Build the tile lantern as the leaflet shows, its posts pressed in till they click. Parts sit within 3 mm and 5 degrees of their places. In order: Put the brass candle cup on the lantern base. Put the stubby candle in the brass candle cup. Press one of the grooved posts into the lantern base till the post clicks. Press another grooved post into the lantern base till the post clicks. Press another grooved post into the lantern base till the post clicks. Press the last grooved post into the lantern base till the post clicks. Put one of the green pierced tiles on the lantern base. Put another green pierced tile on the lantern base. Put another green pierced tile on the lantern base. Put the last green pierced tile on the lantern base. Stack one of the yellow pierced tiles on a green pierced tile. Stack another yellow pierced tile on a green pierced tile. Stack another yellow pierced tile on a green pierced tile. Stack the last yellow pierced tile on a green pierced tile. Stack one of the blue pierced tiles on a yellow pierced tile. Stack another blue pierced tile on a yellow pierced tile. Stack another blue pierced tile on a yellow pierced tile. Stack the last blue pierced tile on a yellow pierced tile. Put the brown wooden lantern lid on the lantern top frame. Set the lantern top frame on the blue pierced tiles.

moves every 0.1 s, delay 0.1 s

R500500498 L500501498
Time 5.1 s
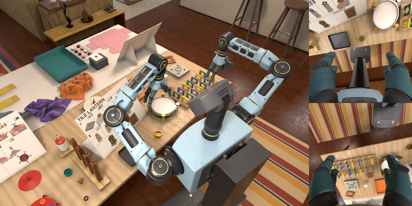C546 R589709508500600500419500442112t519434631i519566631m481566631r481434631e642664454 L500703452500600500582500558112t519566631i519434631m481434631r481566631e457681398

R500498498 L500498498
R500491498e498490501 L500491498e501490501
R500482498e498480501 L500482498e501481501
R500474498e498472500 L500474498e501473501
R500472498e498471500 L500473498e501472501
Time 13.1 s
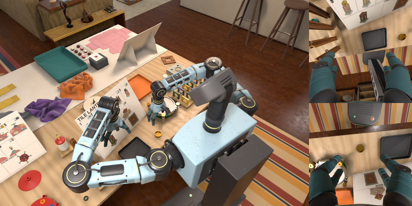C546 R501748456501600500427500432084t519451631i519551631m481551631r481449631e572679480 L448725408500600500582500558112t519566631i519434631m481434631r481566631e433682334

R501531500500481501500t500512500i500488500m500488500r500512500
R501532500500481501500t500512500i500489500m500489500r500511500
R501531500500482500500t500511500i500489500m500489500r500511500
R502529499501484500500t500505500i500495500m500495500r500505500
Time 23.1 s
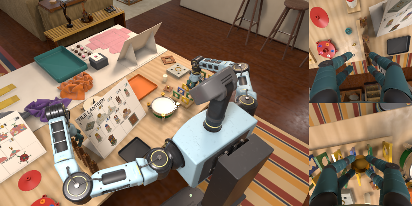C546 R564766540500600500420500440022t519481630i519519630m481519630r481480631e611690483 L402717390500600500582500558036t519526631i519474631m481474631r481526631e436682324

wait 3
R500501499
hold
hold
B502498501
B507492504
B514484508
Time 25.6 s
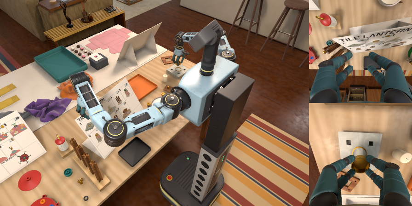C546 R542767618500600500433500425022t519481630i519519630m481519630r481480631e603689570 L412717439500600500569500573036t519526631i519474631m481474631r481526631e460682377

Ri502483493m502482493r502518493
Ri502483494m502482493r502518493
R501501499i502483494m502482493r502518493
Ri502483493m502482493r502518493
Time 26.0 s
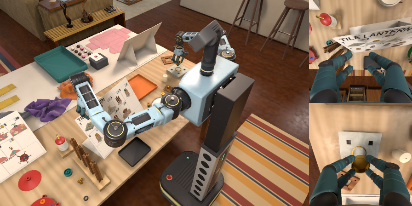C546 R542766617500600500434500425022t519481630i519519630m481519630r481480631e603689571 L412717438500600500569500573036t519526631i519474631m481474631r481526631e460682378

Ri502483493m502482493r502518493
Ri502483493m502482493r502518493
Ri502483493m502482493r502518493
Ri502483494m502482493r502518493
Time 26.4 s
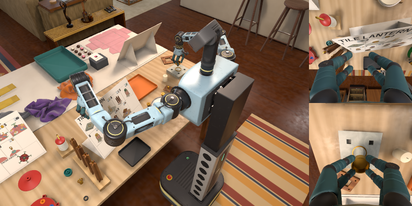C546 R542767617500600500434500425022t519481630i519519630m481519630r481480631e603689571 L412717439500600500569500573036t519526631i519474631m481474631r481526631e460682378

Ri502483494m502482493r502518493
Ri502483494m502482493r502518493
Ri502483493m502482493r502518493
R503504497i502482493m502482493r502518493
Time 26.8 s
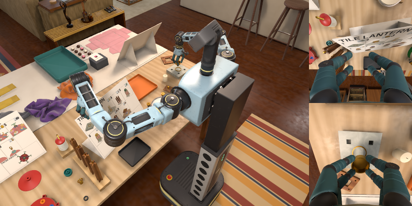C546 R542766617500600500433500425022t519481630i519519631m481519630r481480631e603689571 L412717439500600500569500573036t519526631i519474631m481474631r481526631e460682378

R505511497i502482493m502482493r502518493
R506516497i502483493m502482493r502518493
R505516498i502483493m502482493r502518493
R503513498i502483493m502482493r502518493
